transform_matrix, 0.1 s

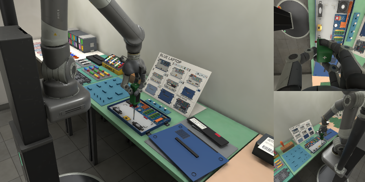R 381 -105 219, 6 2 -100, 100 2 6, 35, tips 0 -18 174, 30 13 175, 0 41 179, -30 -9 170. Base. Camera -224 -868 737, 56 68 -47, 79 -61 5
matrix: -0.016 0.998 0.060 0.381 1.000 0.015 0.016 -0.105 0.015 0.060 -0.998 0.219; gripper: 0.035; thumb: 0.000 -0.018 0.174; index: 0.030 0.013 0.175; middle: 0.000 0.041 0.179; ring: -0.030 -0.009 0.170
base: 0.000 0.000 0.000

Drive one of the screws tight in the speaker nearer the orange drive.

matrix: -0.010 0.998 0.067 0.381 1.000 0.009 0.011 -0.105 0.010 0.067 -0.998 0.220; gripper: 0.020; thumb: 0.000 0.013 0.157; index: 0.030 0.001 0.170; middle: 0.000 0.009 0.171; ring: -0.030 -0.012 0.169
